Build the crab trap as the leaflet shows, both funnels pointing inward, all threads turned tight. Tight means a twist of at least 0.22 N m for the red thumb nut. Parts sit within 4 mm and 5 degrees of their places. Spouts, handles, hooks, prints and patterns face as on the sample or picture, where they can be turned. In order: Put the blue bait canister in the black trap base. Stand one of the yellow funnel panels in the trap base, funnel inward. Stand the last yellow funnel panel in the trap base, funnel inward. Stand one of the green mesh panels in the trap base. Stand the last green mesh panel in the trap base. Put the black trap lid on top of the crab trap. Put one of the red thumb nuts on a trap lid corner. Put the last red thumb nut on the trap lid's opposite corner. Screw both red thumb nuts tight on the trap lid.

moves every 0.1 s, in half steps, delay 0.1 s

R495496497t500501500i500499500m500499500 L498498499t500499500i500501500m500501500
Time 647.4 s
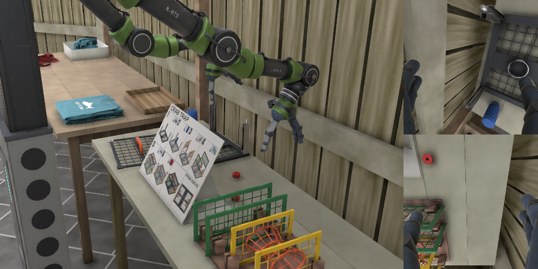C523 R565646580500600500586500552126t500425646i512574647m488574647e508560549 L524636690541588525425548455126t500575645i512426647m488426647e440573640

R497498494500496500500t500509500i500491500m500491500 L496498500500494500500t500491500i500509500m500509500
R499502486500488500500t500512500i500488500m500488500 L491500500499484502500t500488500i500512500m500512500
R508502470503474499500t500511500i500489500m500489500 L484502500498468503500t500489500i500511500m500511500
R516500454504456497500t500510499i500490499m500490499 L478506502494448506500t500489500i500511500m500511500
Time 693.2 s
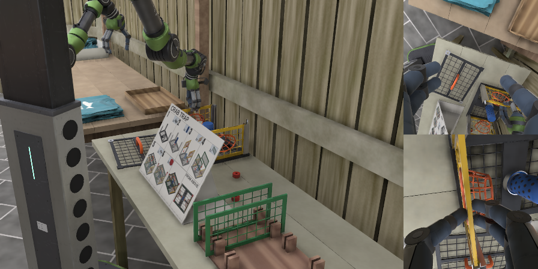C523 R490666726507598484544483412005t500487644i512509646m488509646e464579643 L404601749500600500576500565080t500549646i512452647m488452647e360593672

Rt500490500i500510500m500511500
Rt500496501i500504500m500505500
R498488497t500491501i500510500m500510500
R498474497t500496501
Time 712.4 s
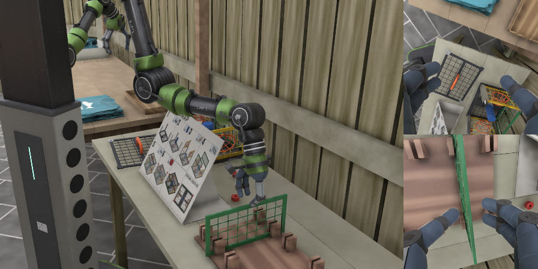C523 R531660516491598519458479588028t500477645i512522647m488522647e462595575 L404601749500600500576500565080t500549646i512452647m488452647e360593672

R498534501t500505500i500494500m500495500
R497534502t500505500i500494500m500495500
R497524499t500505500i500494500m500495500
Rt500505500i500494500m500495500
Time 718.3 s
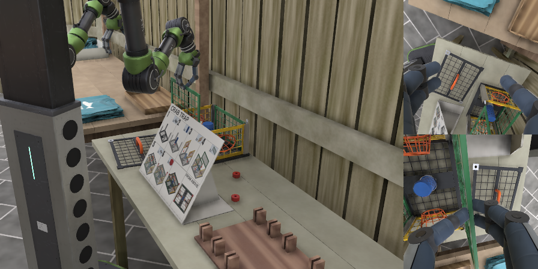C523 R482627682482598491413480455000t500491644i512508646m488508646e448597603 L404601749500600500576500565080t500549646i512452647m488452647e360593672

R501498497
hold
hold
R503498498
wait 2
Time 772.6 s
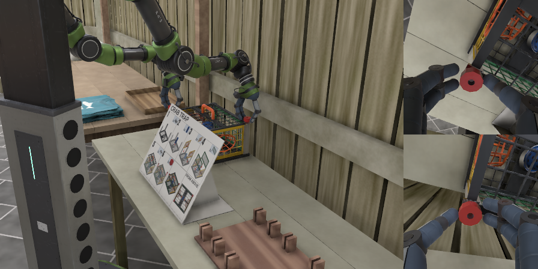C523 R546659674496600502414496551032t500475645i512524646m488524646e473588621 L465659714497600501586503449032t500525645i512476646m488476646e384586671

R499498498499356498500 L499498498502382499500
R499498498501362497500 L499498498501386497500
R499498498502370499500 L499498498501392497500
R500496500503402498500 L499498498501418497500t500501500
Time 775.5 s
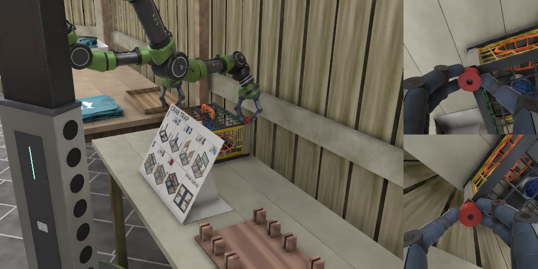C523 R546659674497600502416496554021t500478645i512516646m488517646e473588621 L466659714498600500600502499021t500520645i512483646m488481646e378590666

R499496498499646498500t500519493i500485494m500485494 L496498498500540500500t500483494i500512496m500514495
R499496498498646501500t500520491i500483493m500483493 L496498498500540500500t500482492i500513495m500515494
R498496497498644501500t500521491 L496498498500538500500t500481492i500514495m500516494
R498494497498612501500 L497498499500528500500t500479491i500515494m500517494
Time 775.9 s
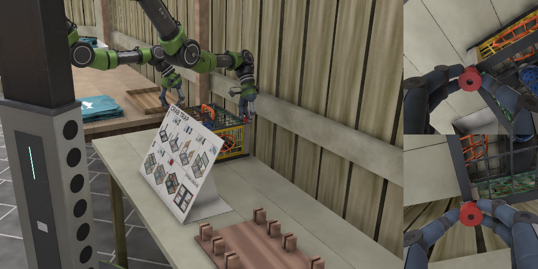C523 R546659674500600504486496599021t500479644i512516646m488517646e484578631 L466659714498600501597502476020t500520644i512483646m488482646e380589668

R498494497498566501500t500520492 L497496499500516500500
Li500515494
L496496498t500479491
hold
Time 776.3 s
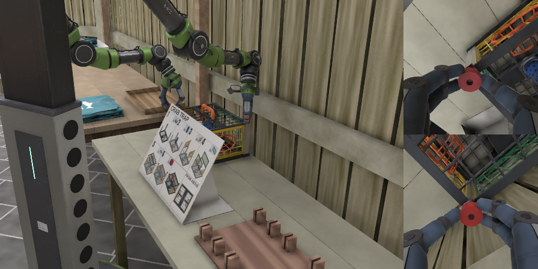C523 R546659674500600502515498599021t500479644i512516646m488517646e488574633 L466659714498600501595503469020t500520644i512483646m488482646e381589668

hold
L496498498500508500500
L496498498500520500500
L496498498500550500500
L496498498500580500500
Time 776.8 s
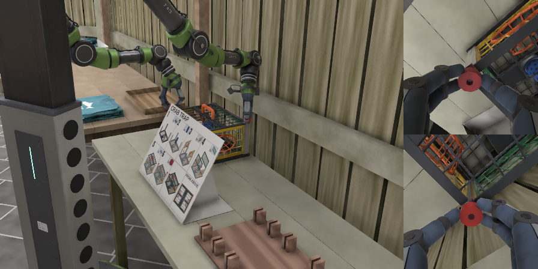C523 R546659674500600502515498599021t500479644i512516646m488517646e489574633 L466659714497600501593503462020t500520644i512483646m488482646e382588670

L496496498499578498500
L496496498499550498500
hold
L497496499500506500500
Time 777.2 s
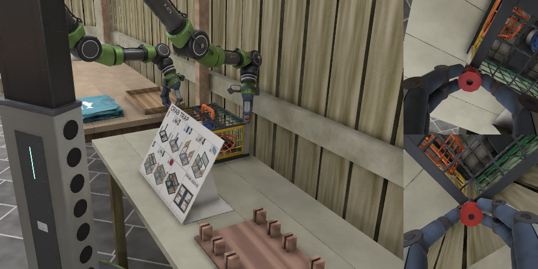C523 R546659674500600502515498599021t500479644i512516646m488517646e489574633 L466659714498600502572502430020t500519644i512483646m488482646e386585674

hold
hold
L496498498500510500500
L495498499500526500500
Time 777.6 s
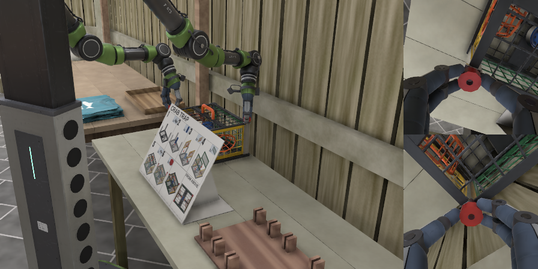C523 R546659674500600502515498599021t500479644i512516646m488517646e489574633 L466659714498600502571502429020t500519644i512483646m488482646e386584674

L495498499500560500500
L495496499500584500500
L496496498500572500500
Rt500519492i500481492m500481492
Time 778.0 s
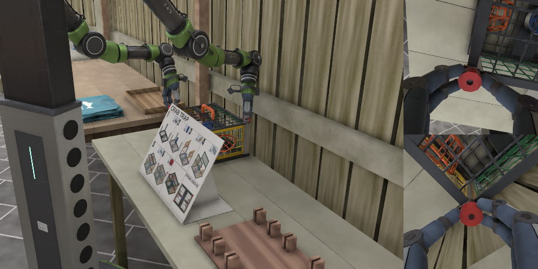C523 R546659674500600503515497599021t500479644i512516646m488517646e489574633 L466659714499600503542503409020t500520644i512484645m488482646e392579678

hold
L496496500500504500500
hold
hold
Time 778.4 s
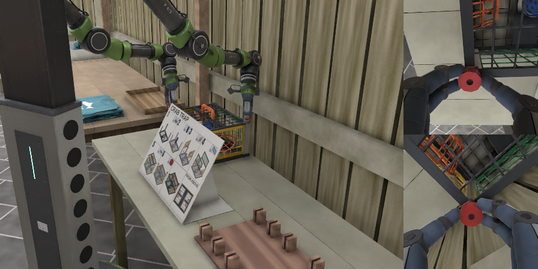C523 R546659674500600502515498599021t500479644i512516646m488517646e489574633 L466659714499600502532503405020t500520644i512484645m488482646e393578679

L496496500500512500500
L496496500500524500500
L496496500500540500500
L495496499500548500500m500518493
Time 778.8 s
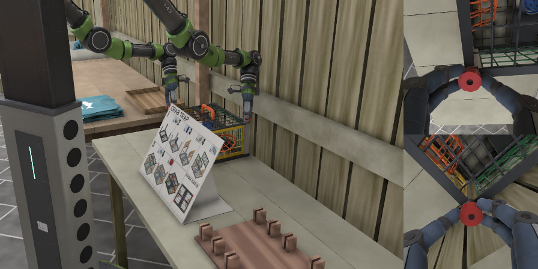C523 R546659674500600503515497599021t500479644i512516646m488517646e489574633 L466659714499600502524502403020t500520644i512484645m488482646e396576680

L496496500500538500500
L496496500500522500500
hold
hold
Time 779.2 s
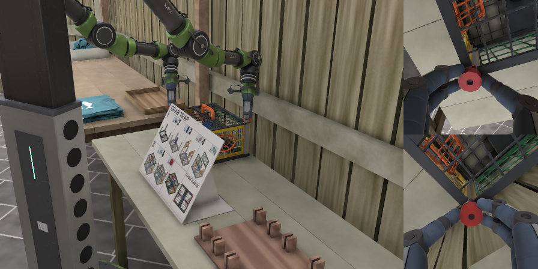C523 R546659674500600503515498599021t500479644i512516646m488517646e489574633 L466659714499600502504502400020t500520644i512484645m488482646e399573682

hold
R496496498500500500500 L496498498
hold
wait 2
R498496497502498499500t500516494i500484494m500484494 L496496500t500482493i500512496m500515494
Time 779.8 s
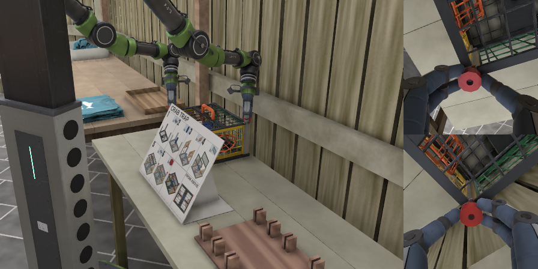C523 R546659674500600502515498599021t500479644i512516646m488517646e489574634 L466659713499600502503502400020t500520644i512484645m488482646e399573682

R500494496502496499500t500507498i500493498m500493498 L496496500500496500500t500492497i500505498m500507498
R500494496502494499500t500499500i500501500m500501500 L496496500499494498500t500501500i500499500m500499500
R498496497500490500500t500498500i500502500m500502500 L496496500499490498500t500502500i500498500m500498500
R498496497500486500500t500497500i500502500m500502500 L497498499500488500500t500502500i500497500m500497500
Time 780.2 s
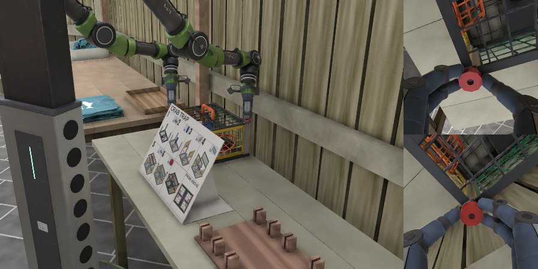C523 R546659674501600502512498599025t500478645i512519647m488520647e488575633 L466659714500600502506502400024t500522645i512482646m488481646e398574682

R499498498501476502500t500497500i500502500m500502500 L496498498500478500500t500502500i500497500m500497500
R498498501503440501500t500499500i500501499m500501499 L497498499502448499500i500497500
R498498501503400501500t500501500i500500499 L497498499502416499500i500497500m500497500
R496498500502370499500 L496498498500392500500i500497500
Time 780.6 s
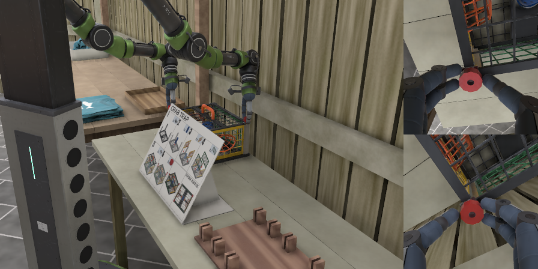C523 R546659674499600503482497598029t500476645i512521646m488521646e484579631 L466659714499600503532503405029t500524645i512479646m488478646e394578679

R496496498500358500500 L496498498499382498500t500501500i500497500m500498500
R496496498499356498500t500499500i500503500m500503500 L496498498499380498500i500497501
R496496498499354498500 L497498499502380499500
R497498499501354497500 L499498498502382499500
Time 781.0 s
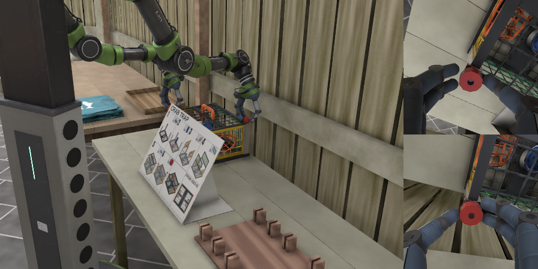C523 R546659674496600501414496551030t500476645i512523646m488523646e473588621 L466659714497600501586503449032t500525645i512476646m488476646e384586671

R499498498502356499500t500499501m500501501 L499498498502382499500
R499498498502362499500t500499501 L499498498501386497500
R499498498502370499500i500501500 L499498498501392497500
R500498500502402496500 L499498498501418497500
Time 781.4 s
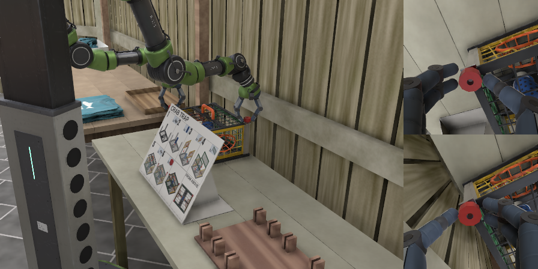C523 R546659674496600498404495471033t500475646i512524646m488525647e467592612 L465659714497600500599503514033t500525645i512475647m488476646e378591665

R502496499502444496500
hold
L497498499500496500500
hold
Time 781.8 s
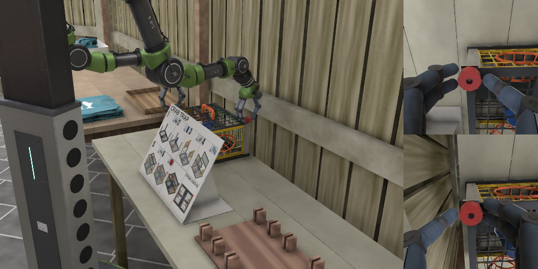C523 R546659674498600499414497449033t500475646i512525646m488524647e467593610 L466659714498600499594502534033t500525645i512475647m488476646e377591663

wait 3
R497498499500502500500t500505500i500496500m500494500 L496500498t500496500i500505500m500504500
L496500498500502500500
R496498500500504500500t500505500i500496500m500494500 L496500498500504500500i500505500m500504500
R496498500500504500500t500500499i500496501m500494500 L496498498500506500500t500496500i500505500m500504500
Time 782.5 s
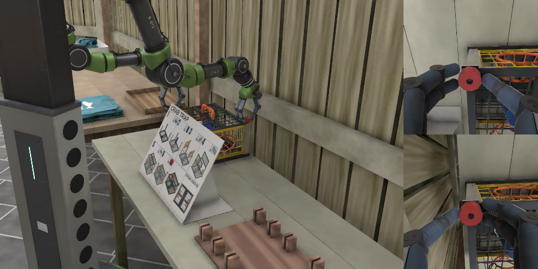C523 R546659674497600499414497450026t500478646i512522646m488520647e467593610 L466659714498600499594503534026t500522645i512479647m488479646e377591663

R496498498500510500500i500496500m500499499 L497498499500510500500i500505500m500504500
R496498498500520500500i500495500 L497498499500516500500t500501500i500501500m500504500
R496498498500554500500i500494500m500500499 L497498499500522500500t500497499i500504499m500502499
R497498499500588500500t500499500i500495500 L497498499500528500500t500487495i500510496m500508497
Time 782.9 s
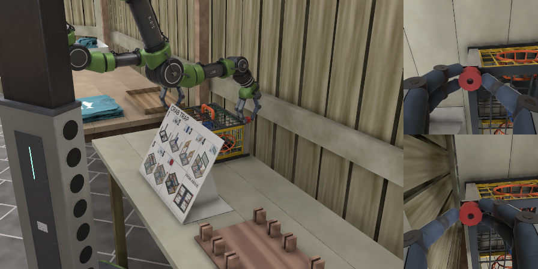C523 R546659674497600499410497457025t500477645i512517647m488519647e467593611 L466659714497600499596503527024t500522645i512481647m488481647e377591664

R497498499500618500500i500495500 L499498498499534498500t500482494i500513495m500511496
R500498500499634498500t500506499i500497499m500495499 L497498499499536498500t500484494m500511496
R500496500499644498500t500515495i500490495m500489496 L497498499499538498500m500511496
R500496500499646498500t500523491i500484492m500483493 L497498499500538500500t500485494i500513495m500512496
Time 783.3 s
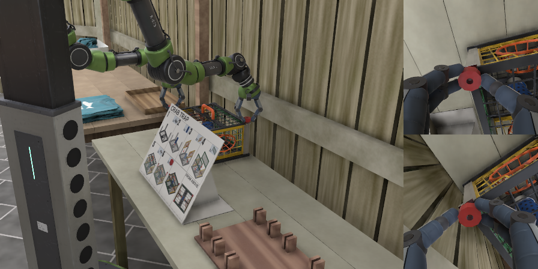C523 R546659674496600501403496523022t500477645i512514647m488519646e471590618 L466659714498600500600502508020t500519645i512483646m488482646e378590665

R500496500497648499500i500483492m500483493 L497498499500540500500t500483493i500514495m500513495
R499494498497646499500i500482492m500482493 L497496499500540500500t500481492i500515494m500514495
R499494498497646499500 L497496499500540500500
R499494498497646499500 L497496499500538500500t500480491i500517493m500516494
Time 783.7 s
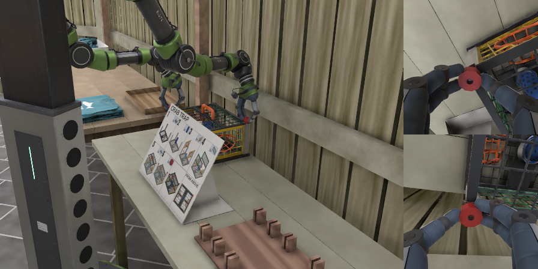C523 R546659674498600504455496589019t500480644i512514646m488518646e481581628 L466659714497600500599503484020t500519644i512483646m488482646e380589667

R500494496498614501500 L497496499500528500500t500479491
R500494496498566501500 L497496499500516500500
hold
hold
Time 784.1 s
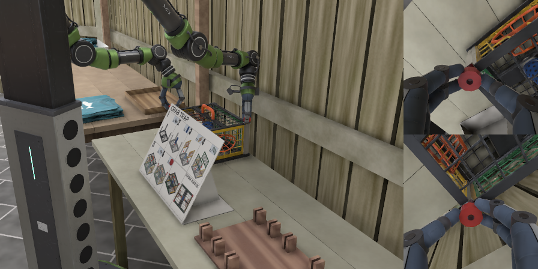C523 R546659674501600503513497599019t500480644i512514646m488518646e488575633 L466659714497600501595503469019t500519644i512483646m488483646e381589668

hold
L497496499500510500500
L497496499500526500500
L495498499500560500500
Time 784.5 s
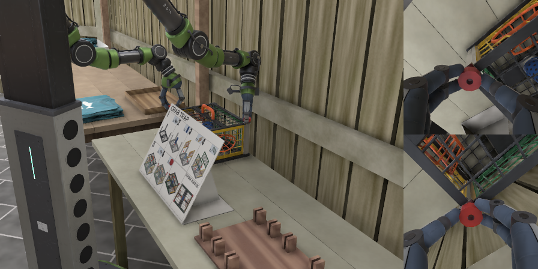C523 R546659674501600503514497599019t500480644i512514646m488518646e488575633 L466659714497600501594503466019t500519644i512483646m488483646e381588669

L496496498500584500500
L497496499500572500500
L497496499
L497496499499514498500
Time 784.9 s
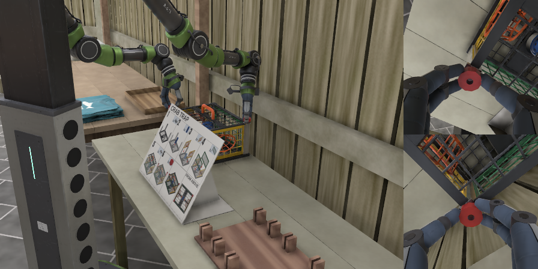C523 R546659674501600503514497599019t500480644i512514646m488518646e488575633 L466659714498600502573503432019t500519644i512483646m488483646e386585674

hold
hold
hold
L497496499500512500500
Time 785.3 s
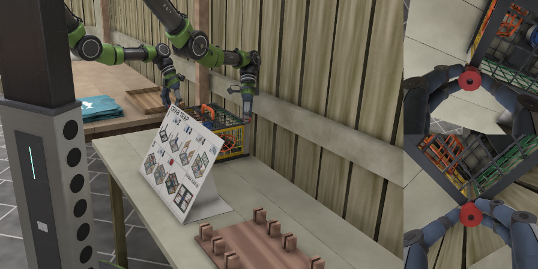C523 R546659674501600503514497599019t500480644i512514646m488518646e488575633 L466659714498600501571502430019t500519644i512483646m488483646e386585674

L497496499501528502500
L497498499503560501500
L497496499502584499500
L496496498499572498500
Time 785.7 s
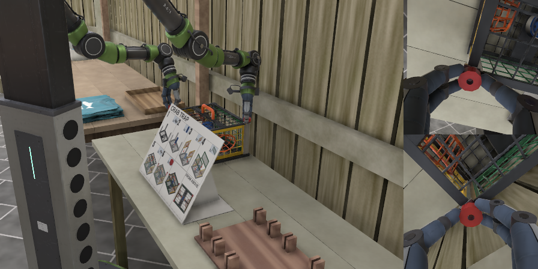C523 R546659674501600503514497599019t500480644i512514646m488518646e488575633 L466659714499600503548503413019t500519644i512483646m488483646e390581677

hold
hold
L497496499
hold
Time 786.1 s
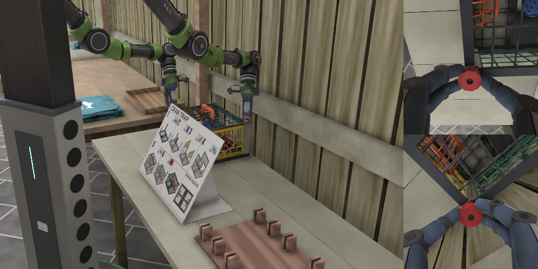C523 R546659674501600503514497599019t500480644i512514646m488518646e488575633 L466659714499600502532502405019t500519644i512483646m488483646e393579679

L497496499500502500500
L497496499500512500500
L497496499500524500500
L497496499502540499500
L497496499502548499500
